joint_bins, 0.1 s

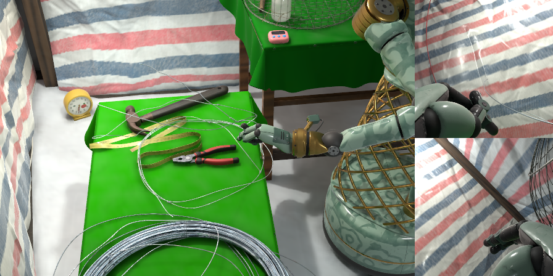R joints 122 26 28 127 -42 69 65, 425 2 347, 20 97 9, 98 -21 4, 81, tips 13 -10 103, 18 89 104, 3 90 105. L joints -66 17 -133 110 43 -21 -148, 200 492 170, 78 25 -58, -36 -58 -73, 0, tips 31 -69 73, 17 -46 105, 4 -34 54. Torso joints 430. Camera -424 1288 1110, 50 -54 -68, -76 -65 -4

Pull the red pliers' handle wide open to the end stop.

128 128 128 128 128 128 128 255 128 128 128 128 128 128 128 128 128 128 131 124 122 103 121 142 0 128 128 128 128 128 128 128 128 128 128
